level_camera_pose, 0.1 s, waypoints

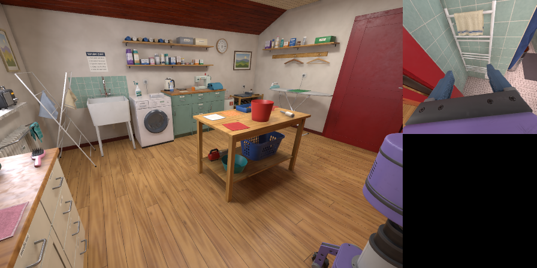R 1125 -45 24, 72 44 -54, -60 0 -80, 76. Base. Camera 553, 0 38 93, 100 1 0
R781489256572544446440500420076 B500500500

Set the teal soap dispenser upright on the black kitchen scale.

R781489256572545447440500420076 B587471407
